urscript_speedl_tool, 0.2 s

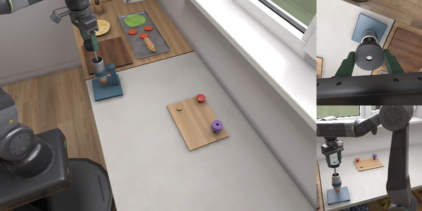R -275 522 709, 0 100 0, -70 0 72, 57. Base. Camera 792, -1 79 61, 100 2 0

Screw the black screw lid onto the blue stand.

speedl(in_tool([-0.012, -0.001, 0.021, 0.00, 0.01, 0.03]), a=5)
rq_move(150)
set_base([0.000, 0.000, 0.00])
